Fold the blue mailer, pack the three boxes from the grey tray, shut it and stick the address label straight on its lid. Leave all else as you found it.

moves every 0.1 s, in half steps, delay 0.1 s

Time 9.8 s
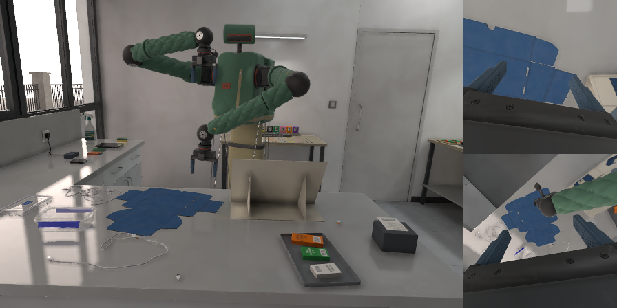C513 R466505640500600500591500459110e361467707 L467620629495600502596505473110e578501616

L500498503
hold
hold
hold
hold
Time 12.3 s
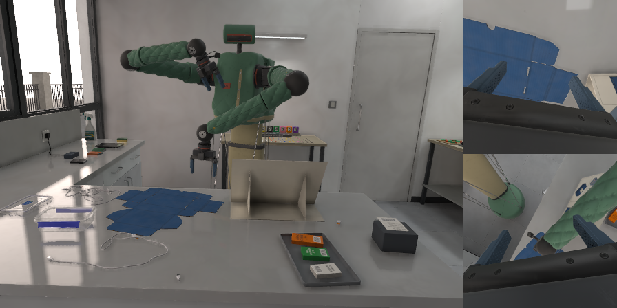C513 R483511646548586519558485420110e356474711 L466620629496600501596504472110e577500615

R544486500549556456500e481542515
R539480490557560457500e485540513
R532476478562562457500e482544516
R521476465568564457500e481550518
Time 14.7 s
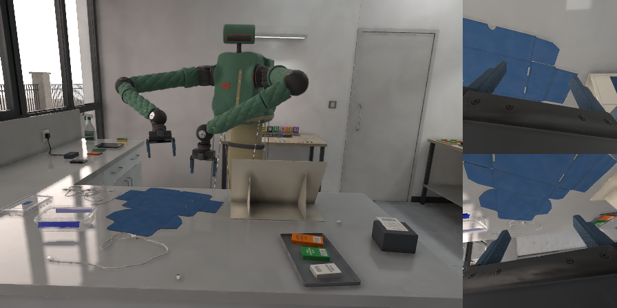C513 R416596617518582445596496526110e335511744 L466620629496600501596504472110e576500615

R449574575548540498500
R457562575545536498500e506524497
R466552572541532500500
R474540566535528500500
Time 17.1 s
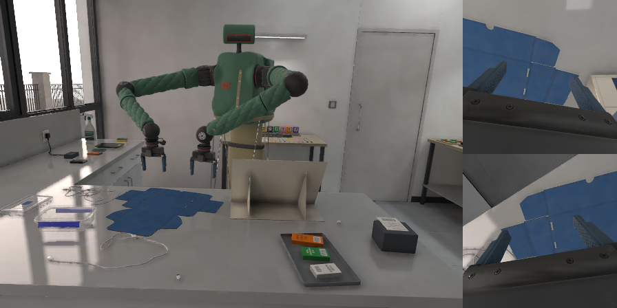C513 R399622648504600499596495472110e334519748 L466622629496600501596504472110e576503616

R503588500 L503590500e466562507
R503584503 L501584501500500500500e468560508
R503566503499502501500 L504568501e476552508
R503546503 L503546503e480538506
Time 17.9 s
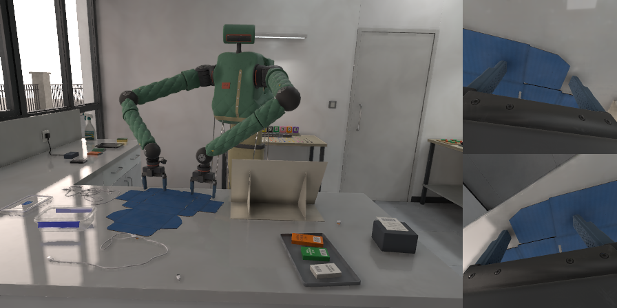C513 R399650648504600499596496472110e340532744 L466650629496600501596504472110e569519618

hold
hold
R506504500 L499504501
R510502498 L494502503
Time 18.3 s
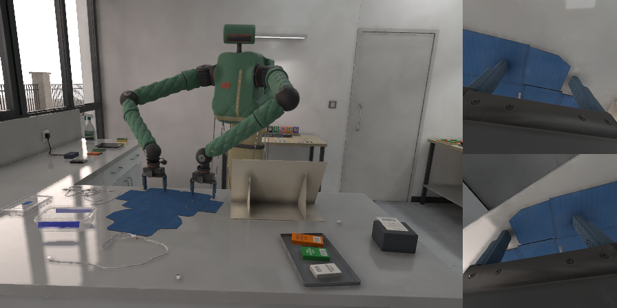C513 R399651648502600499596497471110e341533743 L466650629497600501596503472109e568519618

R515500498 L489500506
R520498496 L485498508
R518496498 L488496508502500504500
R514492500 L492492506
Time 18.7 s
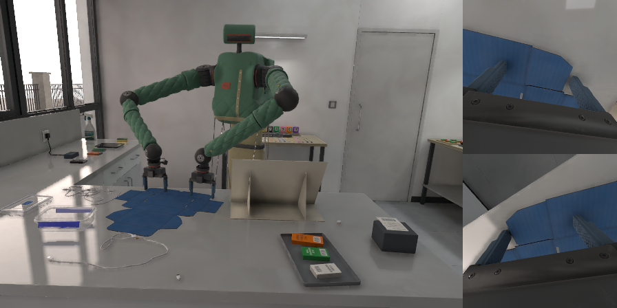C513 R400651648503600499596497471110e341533742 L465650629498600501596503472110e567519618

R510482501 L495484506
R511470500 L492472506
R517462499 L489460509
R523456496 L483456509e489486498
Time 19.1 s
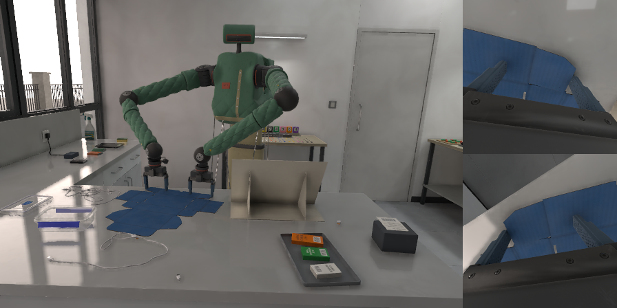C513 R401648647503600499596497471110e341532743 L464648629497600501596503473110e567518617

R531454493 L475456509e480486498
R536456490 L468456511e474486498
R535466492 L471466511
R524480495 L482478508
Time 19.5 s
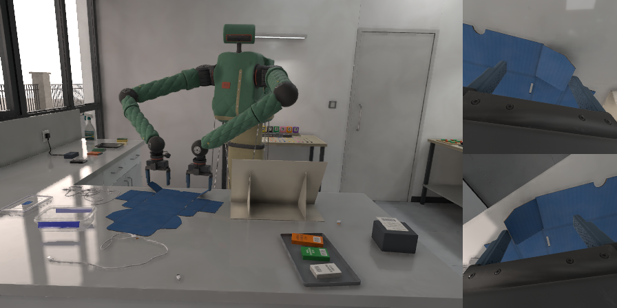C513 R404640647502600499596498471110e340528741 L461640630498600501596503473110e565513617

R497498503 L508496500
R475514509 L531514493
R466532512e500514508 L541534492
R473542511 L534544493
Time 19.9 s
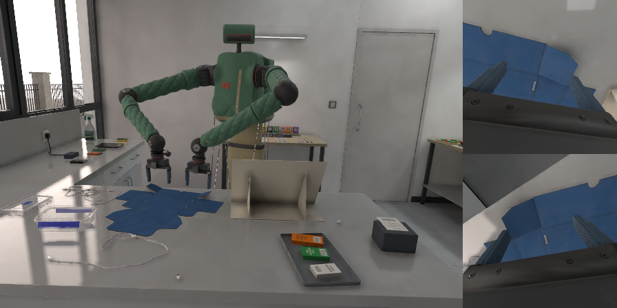C513 R404639647503600499596497471110e339528743 L461639630497600501596504472110e567512616

R486544506 L520544496
R497538503 L507538501e482530505
R507522498 L494520503
R515502498 L487504505
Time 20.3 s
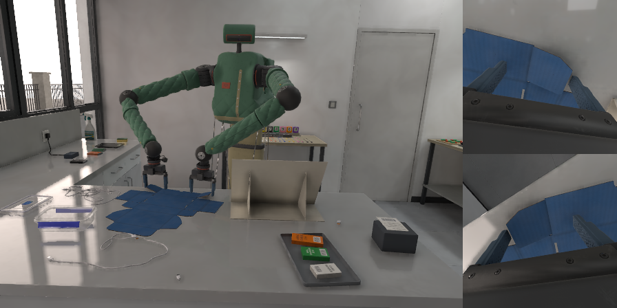C513 R400647648504600499596496472110e340532744 L465647629496600502596504472110e569518617

R521480495499500499500 L483482506
R525466496498500496500 L482466511502500504500
R534454493497500489500e503492491 L473454511505500513500
R541452492495498479486e499492499 L466452512505500521486
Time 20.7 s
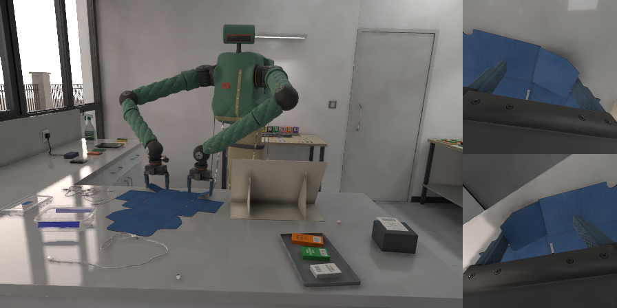C513 R403646647505600498596495471110e340532743 L462646630495600502596505472110e567517617

R545458490492498471500e496508513 L462456514508500529500
R543466489490500466460e496518519 L462464514510500534460
R541480489492502471460 L461480513508500529466
R541496489494500478460 L462498511506500522467
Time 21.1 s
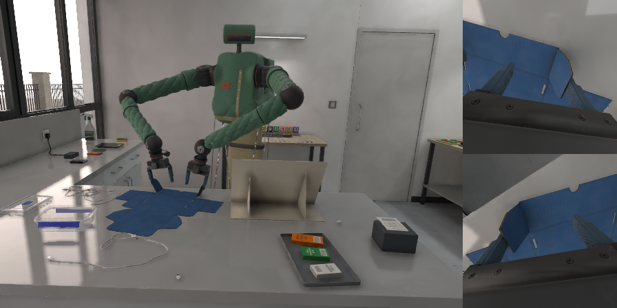C513 R411638645523597494593477473110e338531747 L454637632478597507593523473075e574517617

R538522492495500487460 L466520512505500513500e478536506
R532534492497500494464 L471534511502500507495e463536507
R524538495 L481538509e463534507
R518534498 L488536508
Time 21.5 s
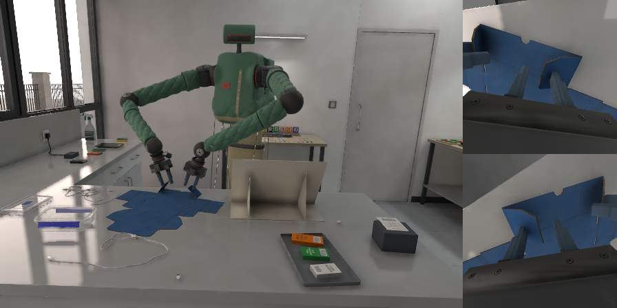C513 R418641642533594490590466473039e340536746 L447641634468594510590534474038e572523618

R511524500 L493524504
R507510501 L499512504
R504502501
hold
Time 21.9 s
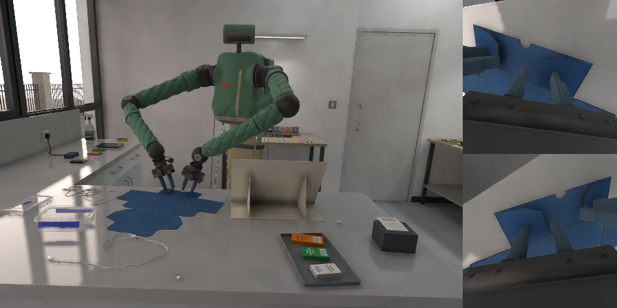C513 R420646642533594490590466474039e342539745 L444646635467594510590534474038e569526619

hold
R503478500 L506478500
R503452500500500500503 L508454497500500500504
R497424494500502503500e493468490 L515426487500502500500e514458491
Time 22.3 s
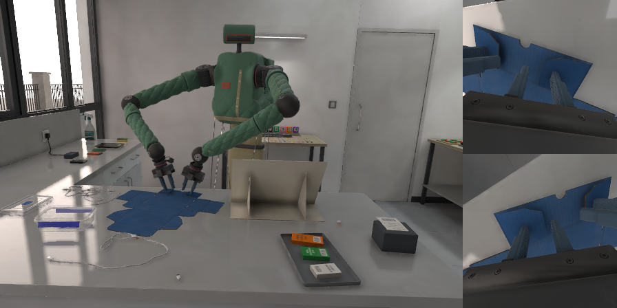C513 R421646642533594490590466474039e342539745 L445645635467594510590534474038e570526619

R488414486502502504525e492458485 L520414475500502497525e515446490
R468426464503500508500 L522424447498500493500e511452491
R446452447505500513518 L523450423495500487517e498464493
R435480429505500515500 L519480403495500485500e477480495
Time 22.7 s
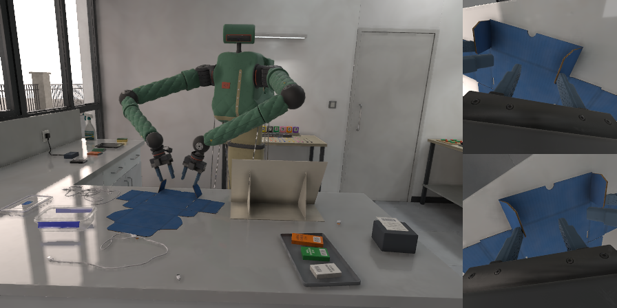C513 R417630638530595491591469473064e339530744 L448630629470595509591532473063e575515617

R431502419505500515515 L515502393497500483516e466498498
R431514413505500518500 L512514391495500482500e456510500
R433518416505500518515 L512518393495500482515e449516502
R438518420505500518500 L512518396494500483500e445520503
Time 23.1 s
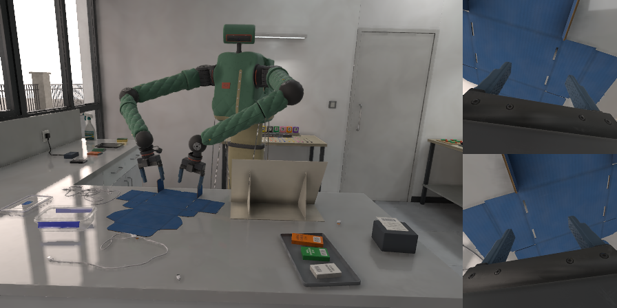C513 R402630621519598495594480472095e344527733 L451629607481598506594520472095e571511616

R441524423503500517500 L511526401492500485500e439528506
R449544428502500515500 L507544413494500486500e430546511
R460562441500500511500 L500560429495500490500e426562515
R473564456500500508500 L498566446497500494500e433566519
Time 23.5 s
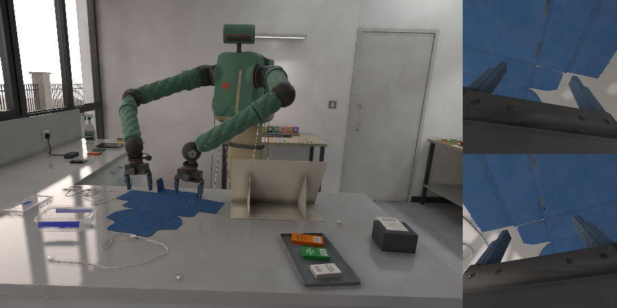C513 R391635606509600498595490471110e355529719 L452635588491600503595509472110e561515617

R482558469500500506500 L499558463497500497500
R494542483 L498542485497500497500
R503530497 L497528497
R510514501 L492514506
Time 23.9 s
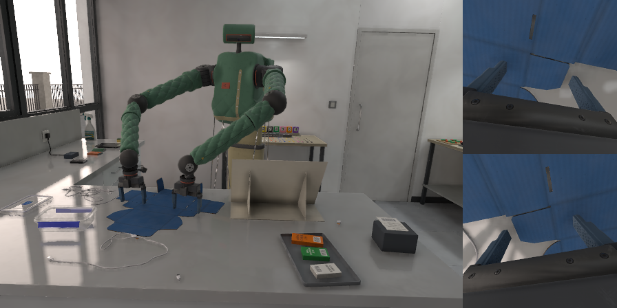C513 R385649597505600499596495471110e364536711 L452648576496600502596505471110e553523619

R514502500 L490502507
R515502498500500500500 L489500506
R515498498 L490496505
R513490498 L492488503
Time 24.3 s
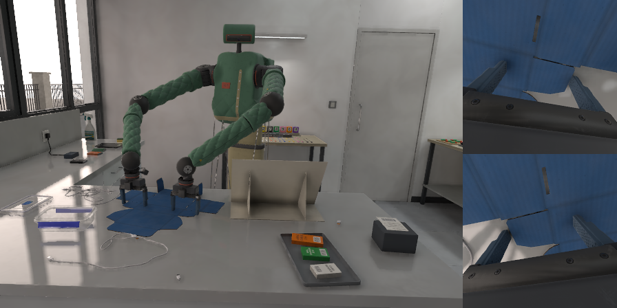C513 R387650596503600499596497471110e366538710 L450650577497600501596503471110e550525620

R510478498 L493478504
R513464498 L490464507
R521456498 L485456510e480494501
R528454496e516490480 L476452511e473492502
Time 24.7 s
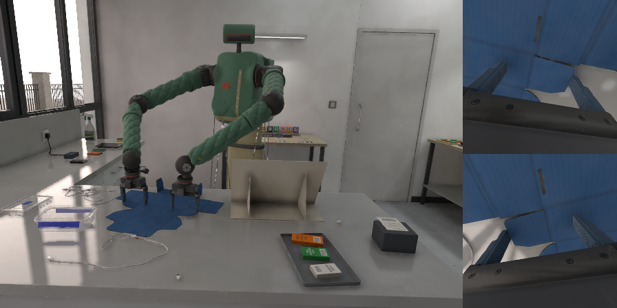C513 R387647596503600499596497471110e365536710 L449647577497600501596503472110e551523620

R535454495 L469454512e469496504
R536460490 L466460512e468504505
R528476493 L473474511e475512507
R506492500 L499492504e490518505
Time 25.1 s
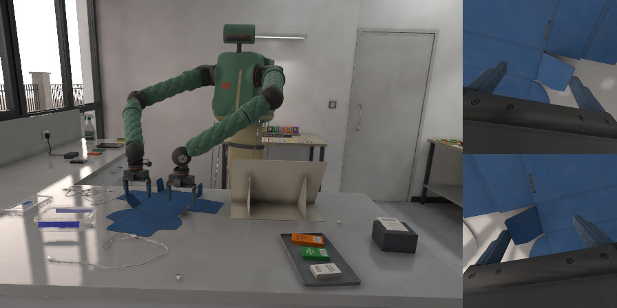C513 R392638595502600499596498471110e364530709 L445638579498600501596502472110e549517619

R478506509 L525508496e506524503
R465526514 L538528492e506536505
R469540512 L532540495e496544510
R482546511 L524546498
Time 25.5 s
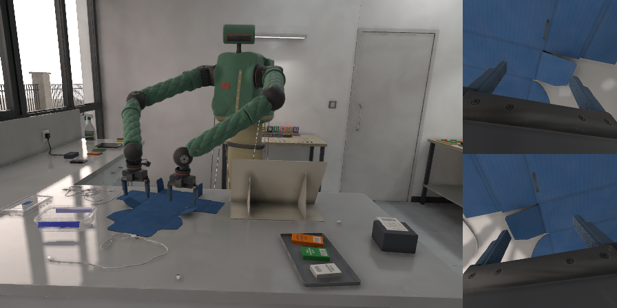C513 R389640595504600499596496471110e363531711 L448640578497600501596504471110e552518618

R495542506 L511542500
R504526501 L499526501
R513508498 L490508505
R518484495 L483484506
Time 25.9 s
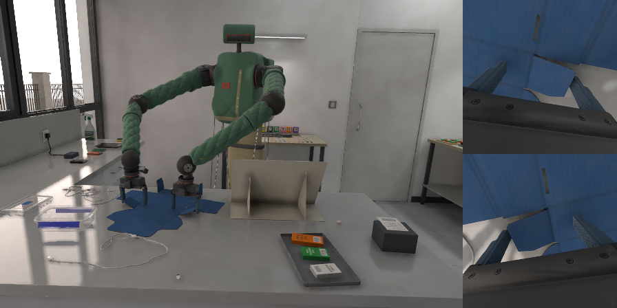C513 R387649596504600499596496471110e365537711 L450649577496600502596504471110e551524620

R524466495499500499500 L479466508500500503500
R530454495495500490500 L473454511503500511500
R537450493494500480488e507504496 L467452515506500520488e501508501
R541456492493500472500e507514498 L462456517509500528500e511518502
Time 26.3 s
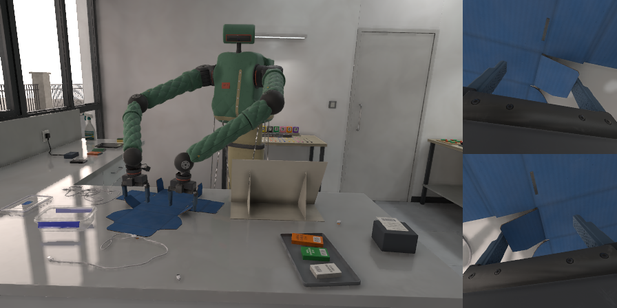C513 R391644595507600498595493471110e364535711 L446644578493600502596507472110e552522619

R543464489492500468462e509526503 L461462515510500534460e517530505
R541480489492500471500e518538501 L464480513508500529460
R539496490492500476466e527540495 L465498511506500522460
R536516490494500486500e538536480 L465518514503500514474
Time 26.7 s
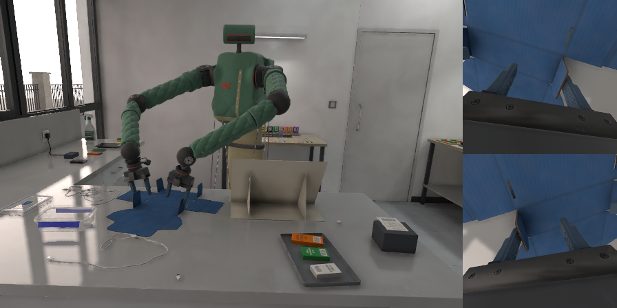C513 R399637593527596492592472472065e362537714 L438637581473596508592528473069e558523619

R532532495497500494493e546538472 L469530512502500507489
R525536496 L478538512
R515534498 L486534506
R508524500 L493524504
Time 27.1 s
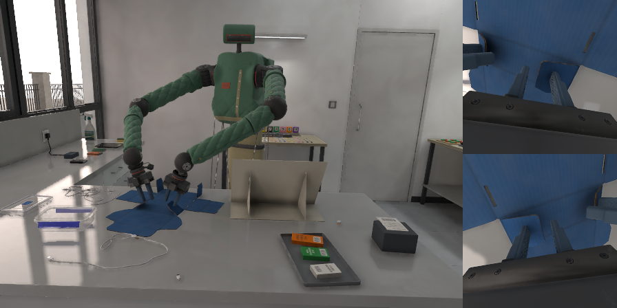C513 R405643591533594490590466473038e366542713 L432643583467594511590535473038e554530621

R506512500 L497510503
R504502501
hold
hold
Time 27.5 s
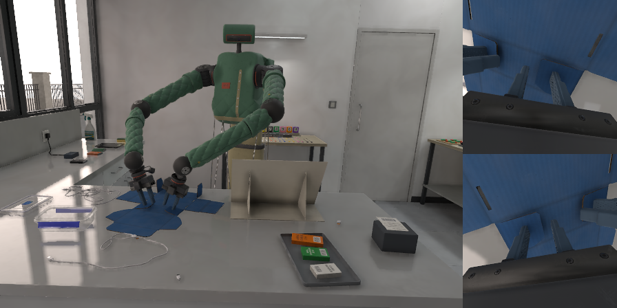C513 R406647590533594490590466473038e368544712 L430646583467594510590534473038e552533622

L500500503
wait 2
R501476501 L501476501500500500500
R499450501500500500507 L504450501500500500507
R490418507500502503500e484464496 L513418501499500499500e509462487
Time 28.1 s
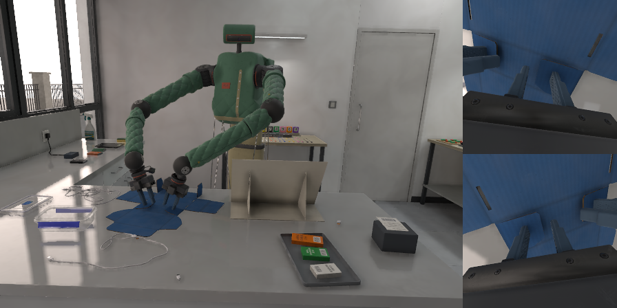C513 R406646591532594490590466473038e368544712 L431645583468594510590534473038e552532622

R482408522502502504530e472454504 L527406506498500496530e518448484
R461420545503500508500e462454517 L556420514495502490500e533446485
R443454567506500514523 L584456521495502485521e542462490
R426486576506500517500 L603486522495500482500e546474494
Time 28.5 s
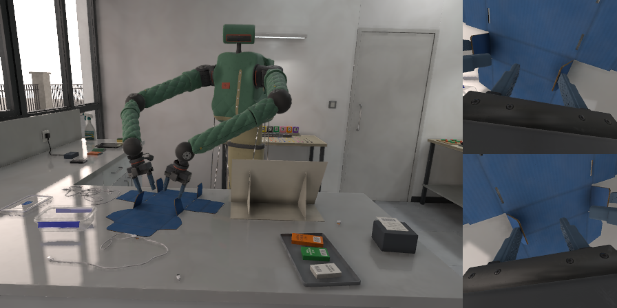C513 R402630594529595491591470472068e358533717 L436630584471595509591530472068e561519618

R419506578505500518516 L614508522495500482516e549484497
R418520582506500517500 L618518520495500482500e550490500
R418520582506500517510 L617520519495500482510e548492501
R429526576506500517500 L603526522497500483500e535500503
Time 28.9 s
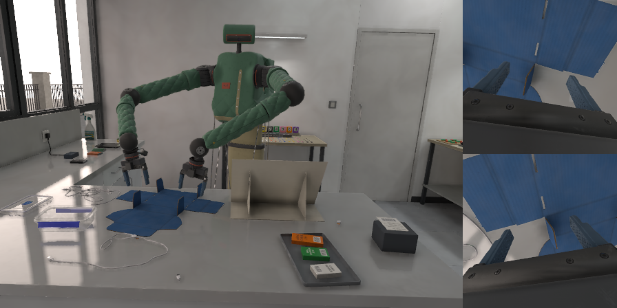C513 R386630611517598494594482471100e347527729 L459630588483598505594518471100e575512617

R444538568505500515500 L587540524498500485500e519512504
R466554554503498511500 L560558526498500487500e496528504
R483570542503500508500 L539570526497500492500e477542504
R498564523503500506500 L518562519497500494500
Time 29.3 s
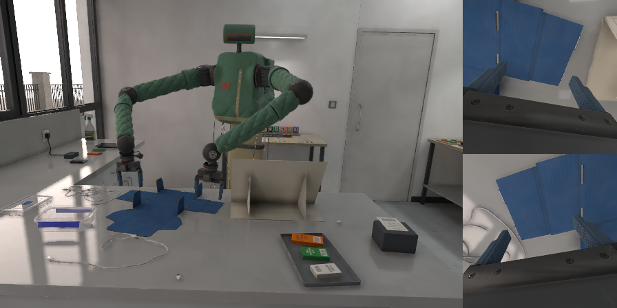C513 R373638625507600498595493471110e342527737 L477638593493600503595507471110e583511617

R502548513 L507546510
R504530507 L502532507
R510518504 L496518507
R515504498 L490506507
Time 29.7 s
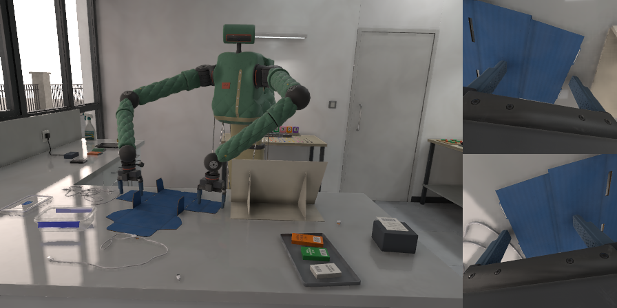C513 R373650628504600499595496471110e344532737 L479650595496600501596504471110e580517618

R518502498 L488500508
R517496497 L489496506
R511490497 L493490502
R513478498 L494478503
